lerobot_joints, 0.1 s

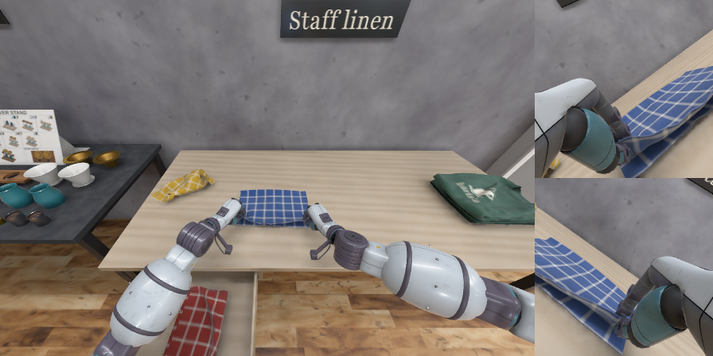R joints 54 58 -66 122 -15 -49 80, 659 -174 835, 48 10 -87, 85 18 49, 0, tips 23 53 153, 31 69 156, 6 58 151. L joints 25 27 -20 117 -164 40 -168, 685 117 836, 49 -20 -85, -79 32 -53, 0, tips 19 -49 153, 30 -65 155, 7 -66 155. Torso joints 484. Base. Head 0 40. Camera 199 0 1457, 76 0 -64, 0 -100 0
{"right_j1.pos": 54.1, "right_j2.pos": 58.0, "right_j3.pos": -66.3, "right_j4.pos": 121.9, "right_j5.pos": -14.9, "right_j6.pos": -48.9, "right_j7.pos": 80.0, "right_grip.pos": 0, "right_thumb_x.pos": 22.9, "right_thumb_y.pos": 53.2, "right_thumb_z.pos": 152.7, "right_index_x.pos": 30.6, "right_index_y.pos": 69.4, "right_index_z.pos": 156.2, "right_middle_x.pos": 5.8, "right_middle_y.pos": 58.0, "right_middle_z.pos": 151.1, "left_j1.pos": 25.1, "left_j2.pos": 26.8, "left_j3.pos": -19.7, "left_j4.pos": 116.9, "left_j5.pos": -163.7, "left_j6.pos": 39.8, "left_j7.pos": -168.5, "left_grip.pos": 0, "left_thumb_x.pos": 18.8, "left_thumb_y.pos": -49.3, "left_thumb_z.pos": 152.9, "left_index_x.pos": 30.2, "left_index_y.pos": -65.5, "left_index_z.pos": 154.9, "left_middle_x.pos": 6.9, "left_middle_y.pos": -65.8, "left_middle_z.pos": 154.8, "t1.pos": 483.7, "forward.pos": 0.0, "left.pos": 0.0, "turn_left.pos": 0.0, "pan.pos": 0.1, "tilt.pos": 40.2}

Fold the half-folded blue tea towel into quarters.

{"right_j1.pos": 54.3, "right_j2.pos": 57.9, "right_j3.pos": -66.3, "right_j4.pos": 121.7, "right_j5.pos": -14.7, "right_j6.pos": -48.8, "right_j7.pos": 79.8, "right_grip.pos": 0, "right_thumb_x.pos": 21.3, "right_thumb_y.pos": 48.3, "right_thumb_z.pos": 152.9, "right_index_x.pos": 29.5, "right_index_y.pos": 66.0, "right_index_z.pos": 154.1, "right_middle_x.pos": 6.2, "right_middle_y.pos": 70.2, "right_middle_z.pos": 155.5, "left_j1.pos": 25.3, "left_j2.pos": 26.6, "left_j3.pos": -19.8, "left_j4.pos": 116.8, "left_j5.pos": -163.9, "left_j6.pos": 40.0, "left_j7.pos": -168.5, "left_grip.pos": 3, "left_thumb_x.pos": 22.3, "left_thumb_y.pos": -46.3, "left_thumb_z.pos": 153.4, "left_index_x.pos": 29.3, "left_index_y.pos": -71.1, "left_index_z.pos": 154.3, "left_middle_x.pos": 5.8, "left_middle_y.pos": -69.9, "left_middle_z.pos": 154.2, "t1.pos": 483.7, "forward.pos": 0.1, "left.pos": 0.0, "turn_left.pos": 0.0, "pan.pos": 0.2, "tilt.pos": 40.1}
